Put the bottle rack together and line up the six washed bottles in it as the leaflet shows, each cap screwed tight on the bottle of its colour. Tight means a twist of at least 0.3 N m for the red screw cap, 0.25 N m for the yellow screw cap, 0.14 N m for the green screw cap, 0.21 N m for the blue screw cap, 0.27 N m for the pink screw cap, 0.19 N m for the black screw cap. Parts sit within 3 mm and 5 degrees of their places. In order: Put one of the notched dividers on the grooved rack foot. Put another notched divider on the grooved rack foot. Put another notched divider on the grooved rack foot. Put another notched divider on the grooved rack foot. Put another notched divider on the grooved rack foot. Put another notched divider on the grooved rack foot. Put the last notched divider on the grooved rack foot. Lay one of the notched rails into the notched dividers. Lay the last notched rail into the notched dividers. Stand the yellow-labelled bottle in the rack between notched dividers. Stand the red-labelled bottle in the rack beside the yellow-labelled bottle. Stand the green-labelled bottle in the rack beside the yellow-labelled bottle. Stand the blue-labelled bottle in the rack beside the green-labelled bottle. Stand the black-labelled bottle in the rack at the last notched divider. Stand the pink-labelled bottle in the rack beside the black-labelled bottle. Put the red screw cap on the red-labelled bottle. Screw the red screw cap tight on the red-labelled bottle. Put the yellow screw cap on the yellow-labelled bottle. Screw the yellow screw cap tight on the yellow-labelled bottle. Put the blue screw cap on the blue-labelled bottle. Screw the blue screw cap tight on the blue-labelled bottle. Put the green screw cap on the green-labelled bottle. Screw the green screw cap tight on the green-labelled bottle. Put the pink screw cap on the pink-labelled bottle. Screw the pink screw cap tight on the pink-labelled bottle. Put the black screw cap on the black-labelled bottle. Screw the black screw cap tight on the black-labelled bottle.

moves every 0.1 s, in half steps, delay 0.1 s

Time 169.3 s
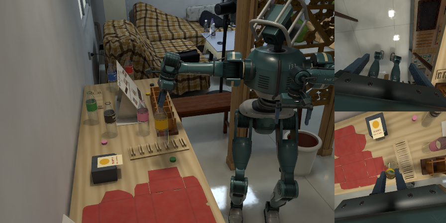C529 R491669568472595491478502598025e498649640 L625677535500600500401500515110e699633543

R604542515502480499500
R604540513500478500500
R604538510500478500500
R607534507500480500500
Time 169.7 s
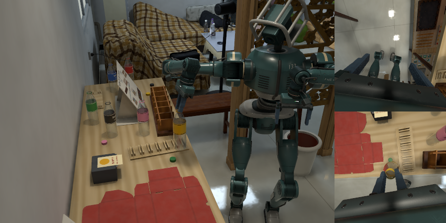C529 R512678570473595487463502593025e498650642 L625677535500600500401500515110e699633543

R608526501501482502500
R605518493501484502500
R589510489502488499500
R563504490e505482451
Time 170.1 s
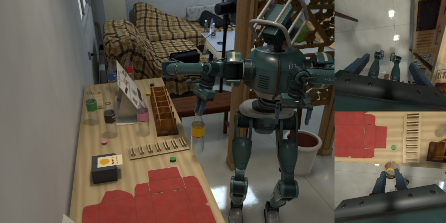C529 R535682569474595485453500588025e498648631 L625677535500600500401500515110e699633543

R534502494
R516500497
hold
hold
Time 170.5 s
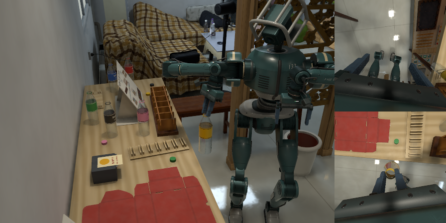C529 R538682569474596485453501588025e499646627 L625677535500600499401500515110e699633543

hold
R497496500 L500496500
R499484498e500486500 L500484500e500484500
R500468500e500468497 L500468500e500468500
R500454500e500456497 L500454500e500454500
